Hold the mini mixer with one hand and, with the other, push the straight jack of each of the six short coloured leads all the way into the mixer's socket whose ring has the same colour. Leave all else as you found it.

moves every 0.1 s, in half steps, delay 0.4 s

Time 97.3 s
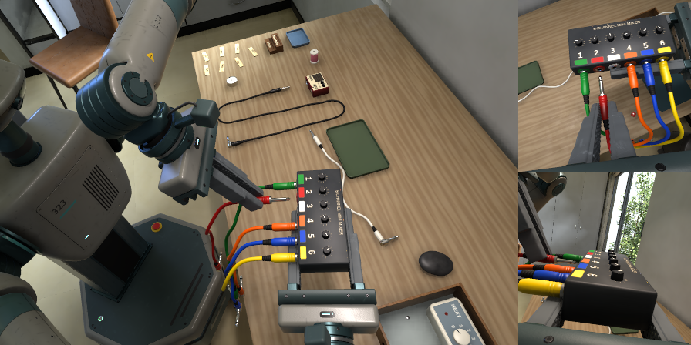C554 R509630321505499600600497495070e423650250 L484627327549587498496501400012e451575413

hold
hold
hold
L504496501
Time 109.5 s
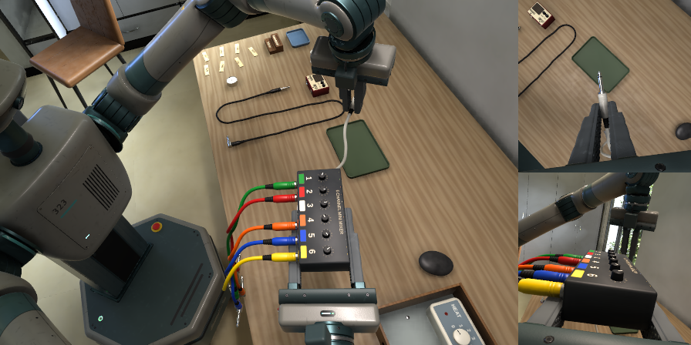C554 R509630322505499600600497495070e422650250 L531632382513596524588500452012e467590427

L385470443500546500500e463466512
L392476430500546502500e459464491
L399480417500546502500e461466473
L408482405500546502500e468472456
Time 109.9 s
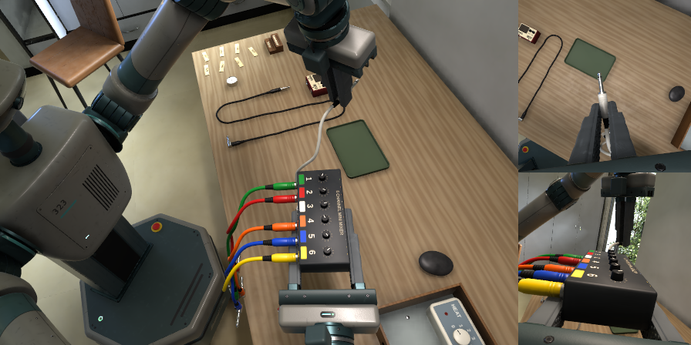C554 R509630322505499600600497495070e422650250 L519618372520596520570500429012e459580427

L413482398500546500500e477484446
L420484395500546500500e483492437
L423488392500548500500e486496432
L428496388500548500500e489502428
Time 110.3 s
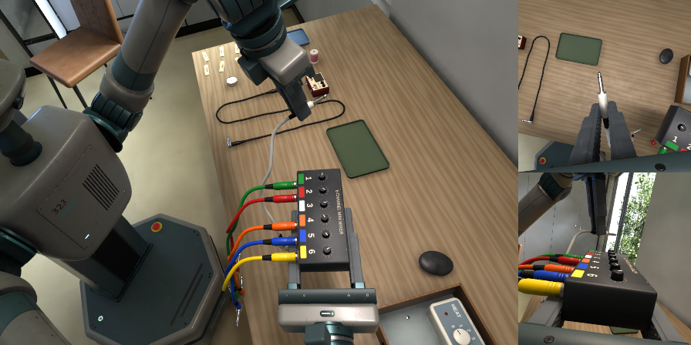C554 R509630322505499600600497495070e423650250 L500614359525596514548500412012e451574424

L434506388500546500500e493506427
L454532398500540500500e504516433
L475558415498530502500e519526449
L501576447498518502500e533532472
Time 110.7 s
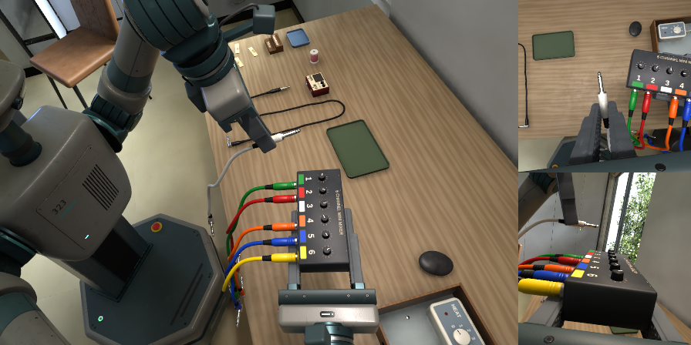C554 R509630321505499600600497495070e423650250 L487612340528596507520501402012e447572413

L518574475e537532491
L517550496
L507524504
hold
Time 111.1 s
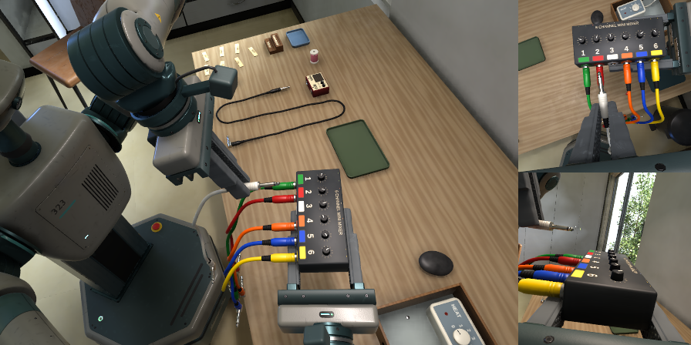C554 R509630321505499600600497495070e423650250 L480618323529596500498501400012e449575404

hold
hold
hold
hold
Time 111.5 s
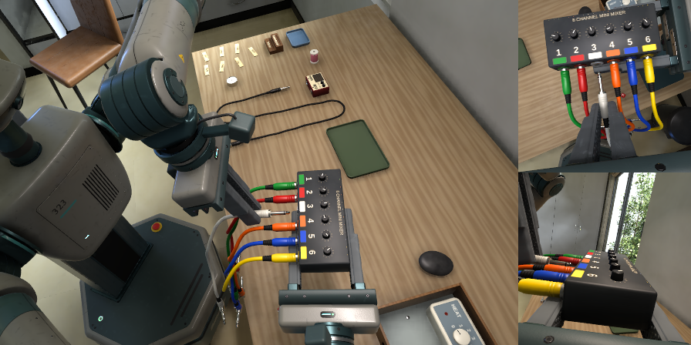C554 R509630322505499600600497495070e422650250 L482627321529596499496500400012e452577405

hold
hold
hold
hold
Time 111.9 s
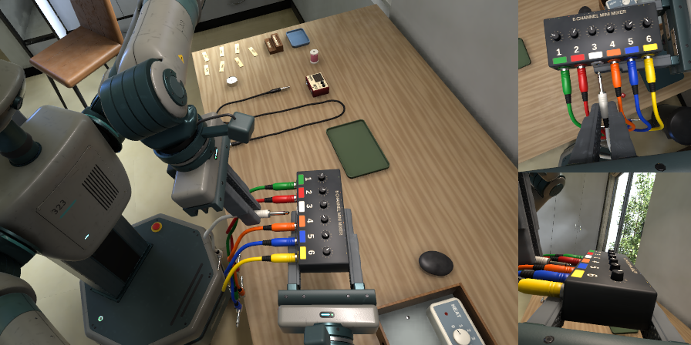C554 R509630321505499600600497495070e422650250 L482627321529596499496500400012e452577405

hold
hold
hold
L498498502500502500500
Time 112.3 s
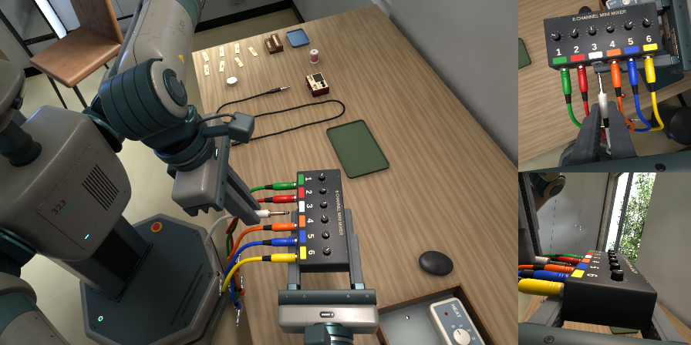C554 R509630321505499600600497495070e422650250 L482627321529596499496500400012e452577405

hold
hold
hold
hold
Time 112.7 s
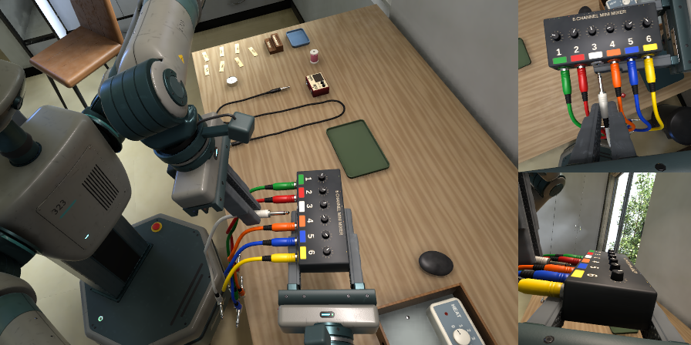C554 R509630321505499600600497495070e422650250 L482627321529596499496500400012e452577405

hold
hold
hold
hold
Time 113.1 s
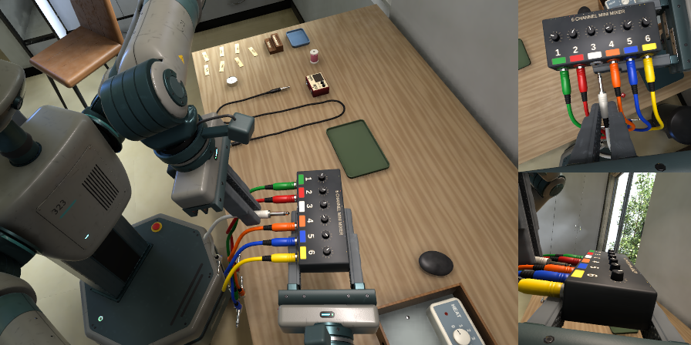C554 R509630321505499600600497495070e423650250 L482627321529596499495500400012e452577405

hold
hold
hold
hold
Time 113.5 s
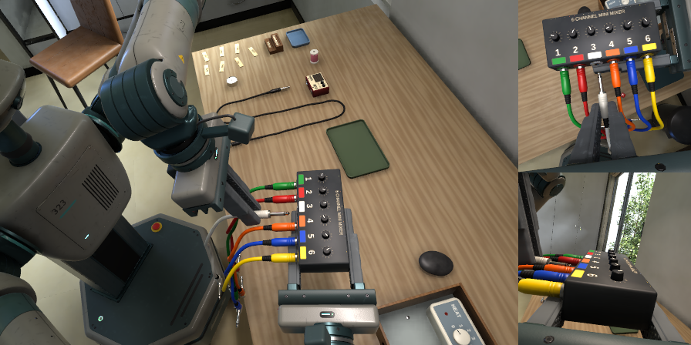C554 R509630321505499600600497495070e423650250 L482627321529596499495500400012e452577405

hold
hold
hold
hold
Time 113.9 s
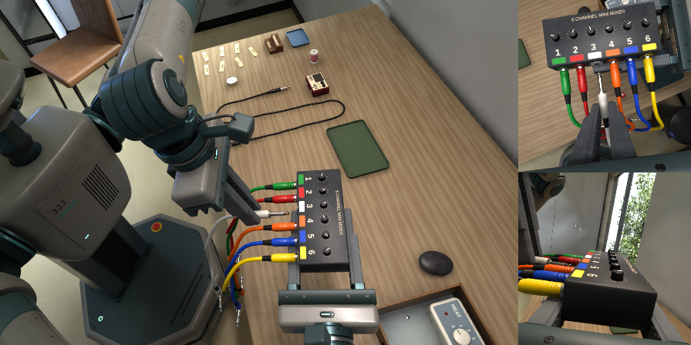C554 R509630321505499600600497495070e423650250 L482627321529596499495500400012e452577405

hold
hold
hold
hold
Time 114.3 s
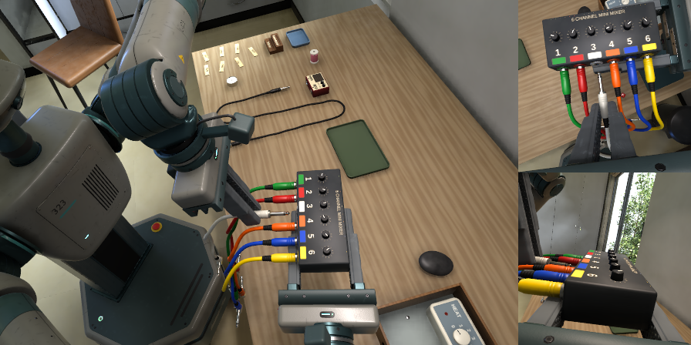C554 R509630321505499600600497495070e423650250 L482627321529596499495500400012e452577405

hold
hold
hold
hold
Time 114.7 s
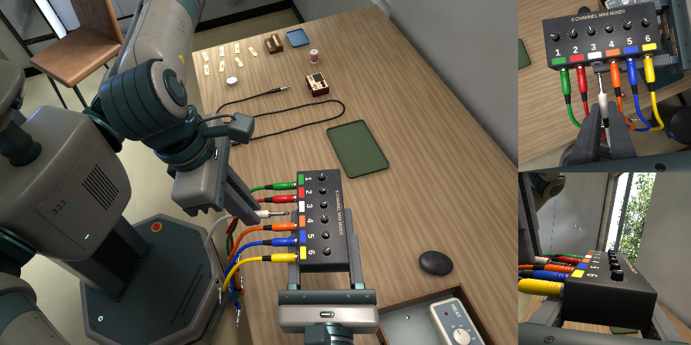C554 R509630321505499600600497495070e423650250 L482627321529596499495500400012e452577405

hold
hold
hold
hold
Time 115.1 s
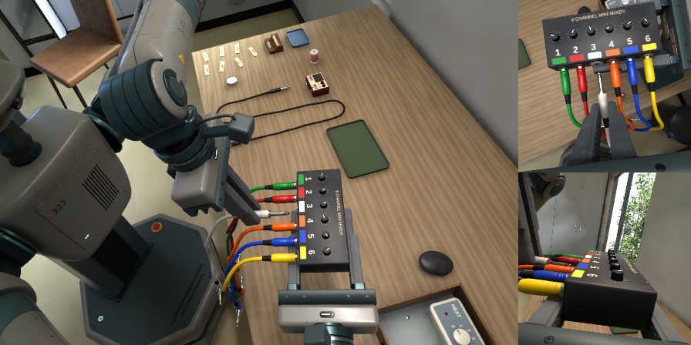C554 R509630321505499600600497495070e423650250 L482627321529596499495500400012e452577405

hold
hold
L505498503
L513498505
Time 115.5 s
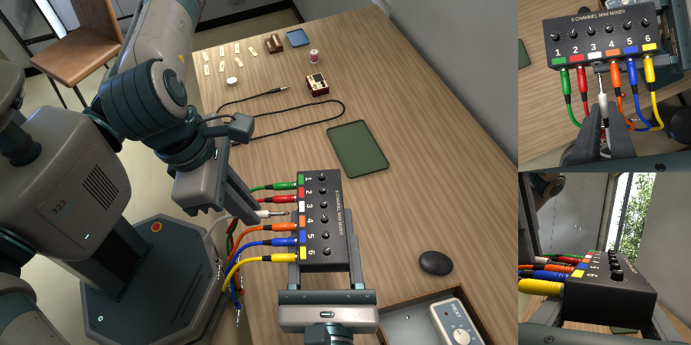C554 R509630321505499600600497495070e423650250 L482627321529596499495500400012e452577405

L518498504
L518496504
L518496502
L516496501
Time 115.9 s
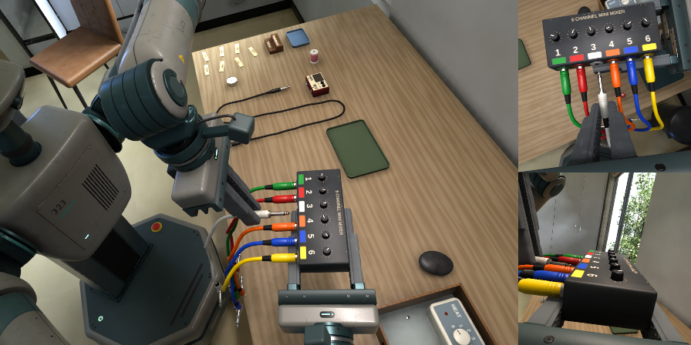C554 R509630321505499600600497495070e423650250 L483627321529596499495500400012e452578405

L512498501500500498500
hold
hold
hold
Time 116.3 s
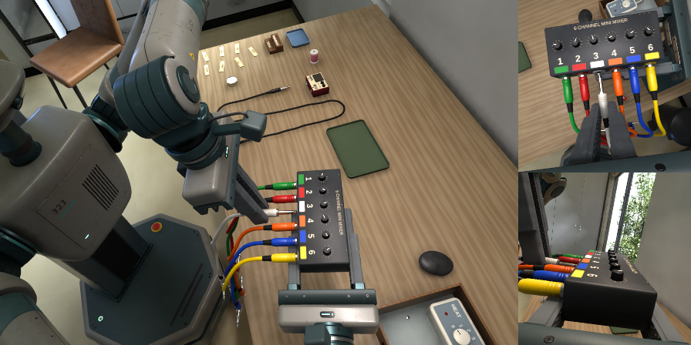C554 R509630321505499600600497495070e422650250 L486627321528596499495500400012e454579404

hold
hold
L505496503
L512496503
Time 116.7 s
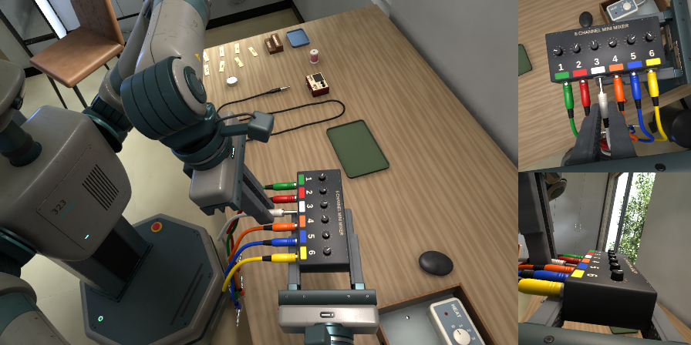C554 R509630321505499600600497495070e422650250 L488627321529596499495501400012e454579404

L518496502
L522498503500502498500
L522498503
L522496503
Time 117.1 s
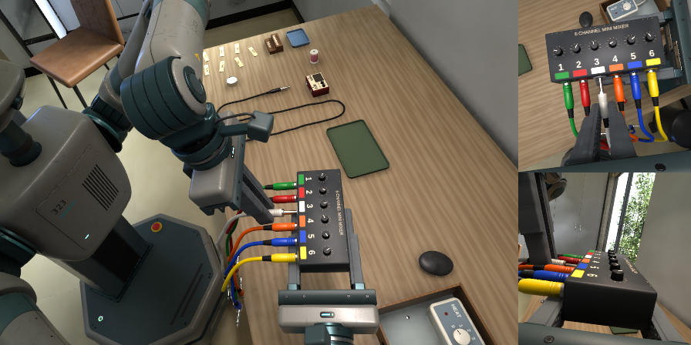C554 R509630321505499600600497495070e422650250 L488627321529596499495501400012e454579404

L524496503
L528496504499500496500
L528498504
L526496503
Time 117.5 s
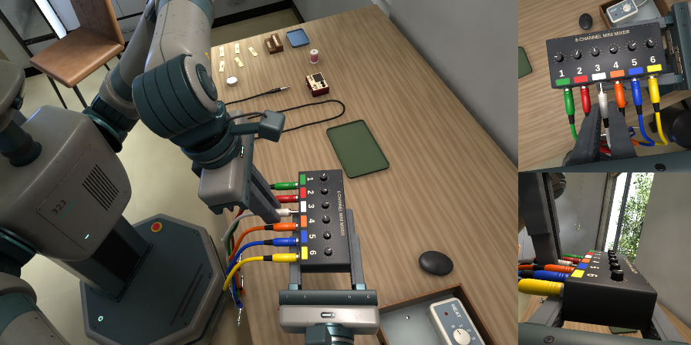C554 R510630321506499600600498494070e422650250 L491627321528596499494501400012e455581403

hold
hold
hold
hold
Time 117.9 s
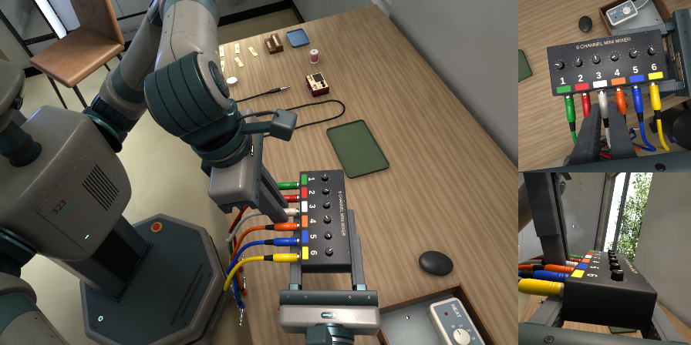C554 R510631321507499600600498493070e422650250 L494627321528596499493501400012e456582402

hold
hold
hold
L503498503
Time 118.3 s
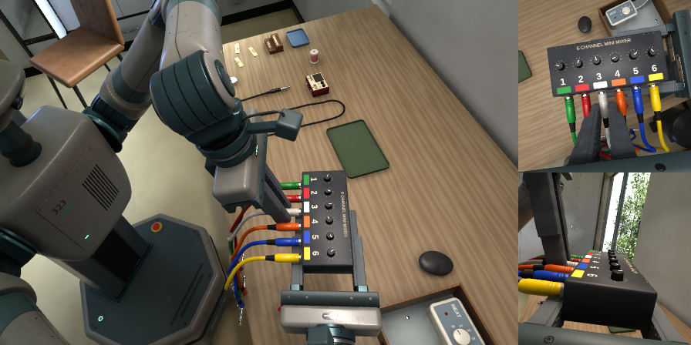C554 R511630321507499600600499493070e422650250 L494627320527596499493501400012e456582402

L493498503499496496500e494496499
L485498503e492494498
L483498503500496498510e493494496
L487498503500498500507e499500496
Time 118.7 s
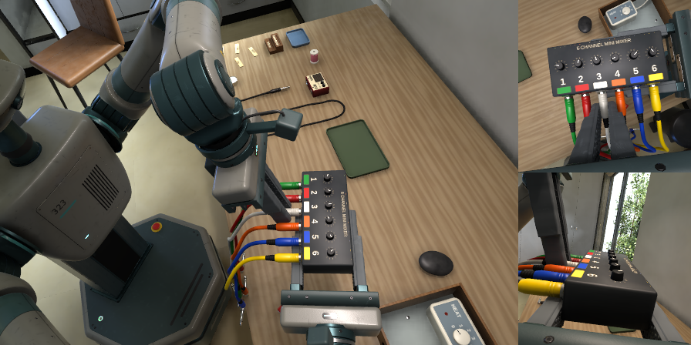C554 R510631321507499600600498493070e422650250 L494627320527596499493501400012e456582402

L491498502
hold
L491492502
L483462503
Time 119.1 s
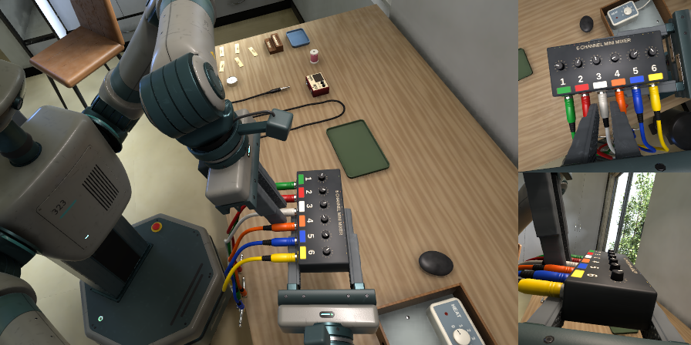C554 R509630322505499600600497495070e422650250 L492627321529596500496501400017e454580402

L475432503500504500500
L475418501500518500500
L480418500500534500540
L494444499500544500540
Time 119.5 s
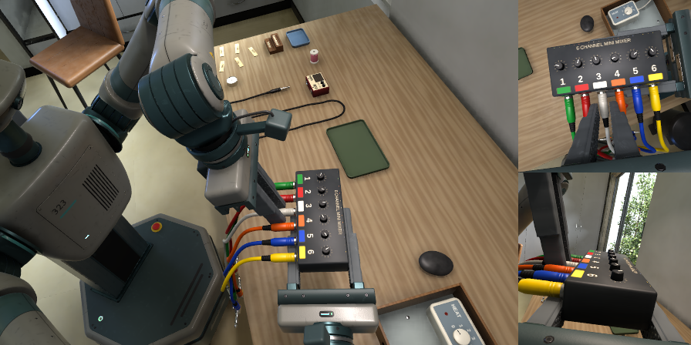C554 R508630322504499600600497496070e422650250 L492626321528596500496501400017e454580402

R499492504499500504500 L506464501500546500540e507504504
L512472501500546500540
R497494503501500504500 L514474501500548500524
R496496501501500504500 L518480500500548500500
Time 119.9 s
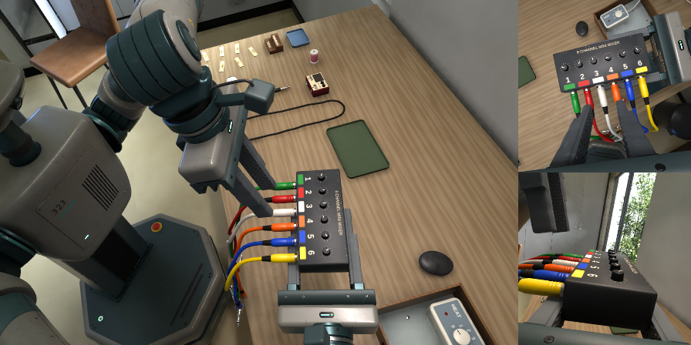C554 R509630321505499600600496495070e423650250 L489613320528596496480501402059e451578401

R496496501 L522484501502548500500
L524490501502546500500
L524492501500546500500
L524494501500546500500
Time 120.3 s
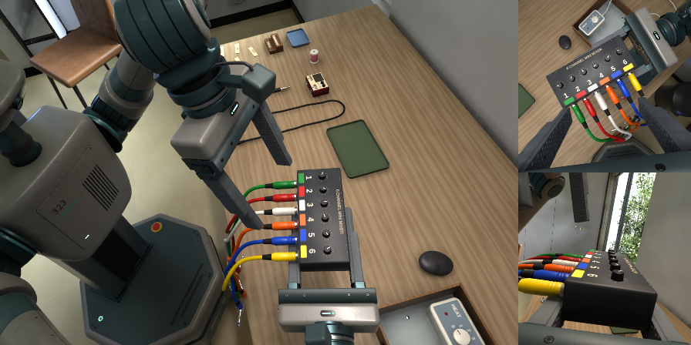C554 R509630322505499600600497495070e423650250 L492609320525596488452501412100e453579403

L524494501500546498500e518518492
L526498502500546498500e515518489
L524498501500546498500
L524502501500546500500
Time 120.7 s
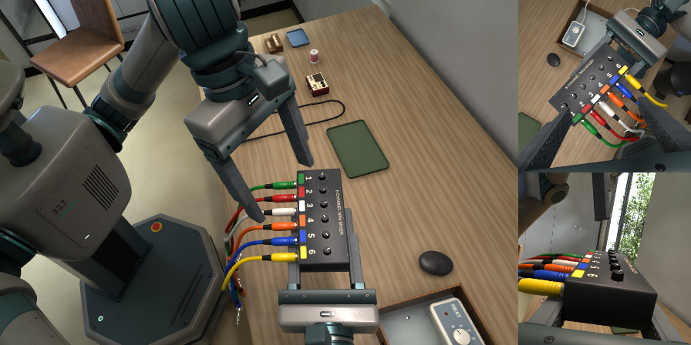C554 R509630322505499600600498495070e423650250 L497608320520596481427502432100e457583403

L525502499500546500500
L525504499500546498500
L523508499500546498500
L519512498500548498500
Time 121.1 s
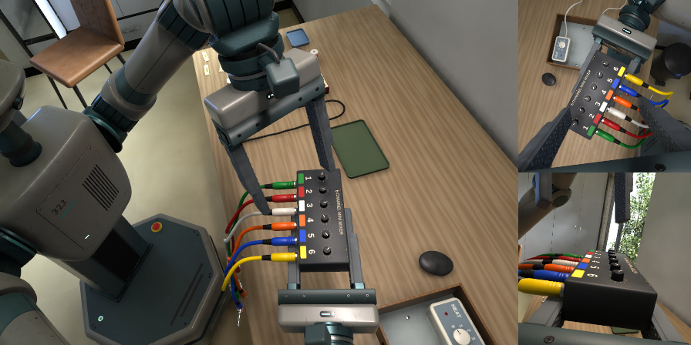C554 R509630321505499600600498495070e423650250 L501608319515596477412502452100e460586401

L515518495500546498500
R498496502 L509528494500544498500
L504534491500540498500
L501528494500528498500
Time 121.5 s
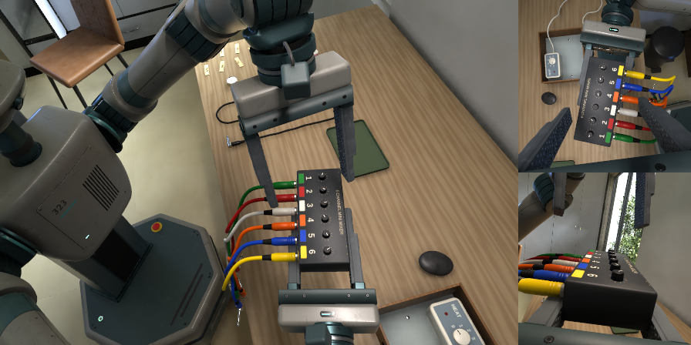C554 R509630322505499600600498495070e423650250 L506609319508596474402502479100e462590397

L498514498
hold
hold
hold
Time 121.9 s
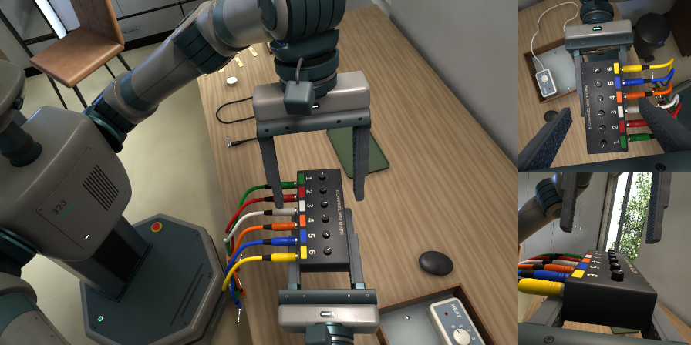C554 R509630321505499600600498495070e423650250 L508615317502596473400503505100e465594395

L500500502498500502500
L500508502485500503500e523510544
L502516502471498504500
L500522502460498504500
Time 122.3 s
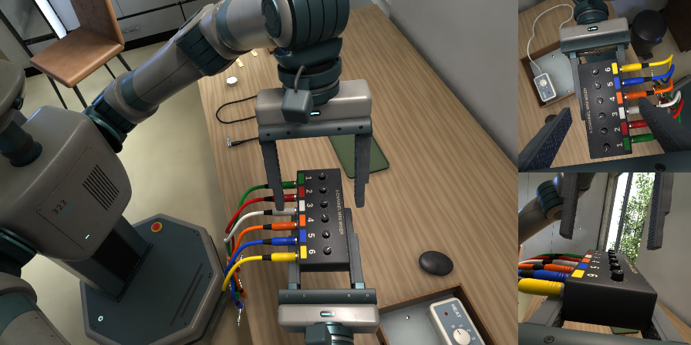C554 R509630321505499600600498495070e423650250 L508615317502596473400504505100e465595395

L498524500458500505500
L495526493469500504500
L496528491
L495520493
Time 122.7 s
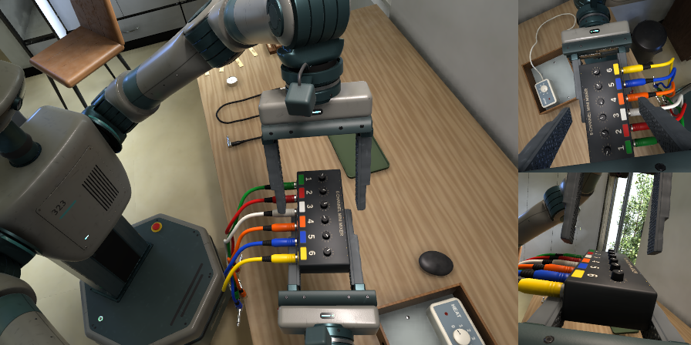C554 R509630322505499600600498495070e423650250 L509618317501591458400503504100e471597408

L495508497498502502500
hold
L498498502498500500460
L498498502500500500460
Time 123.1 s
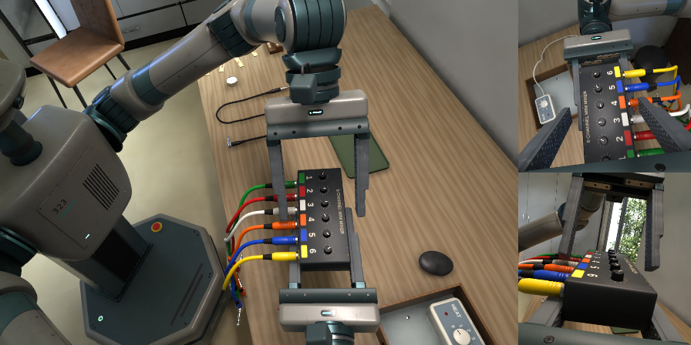C554 R509630321505499600600498495070e423650250 L509623315500586449400502504100e477604419

L498498502500500500460
L496498501500500500490
L496498501500500500490
L496498501500500500490
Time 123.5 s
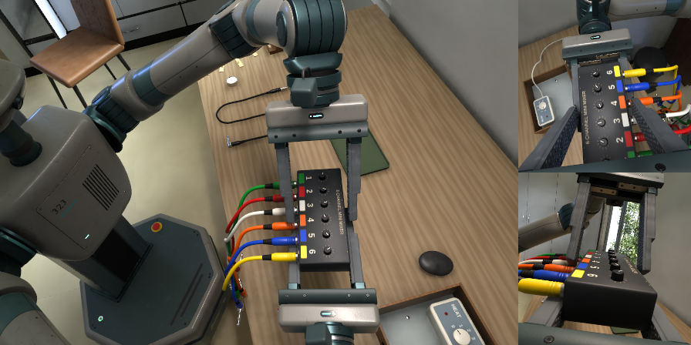C554 R509630322505499600600498495070e423650250 L509623315500585448400502504070e477604419

hold
hold
hold
hold
